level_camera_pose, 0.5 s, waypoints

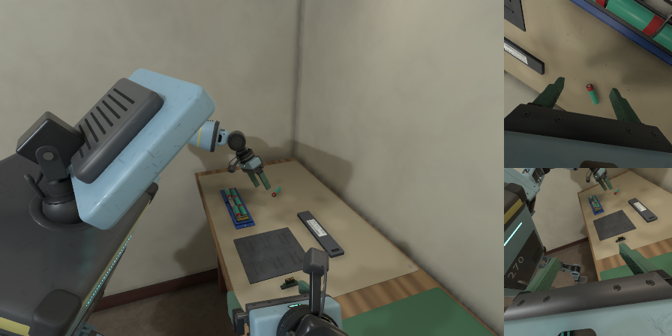R 19 376 303, -26 49 83, 96 10 24, 110. L 27 556 966, 45 88 -12, -44 34 83, 84. Base. Camera 623, -1 44 90, 100 2 0
R505594326474549583596510524110 L507639491545588488456534583084 B500500500

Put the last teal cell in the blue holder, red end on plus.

L511639496548586483416551521084
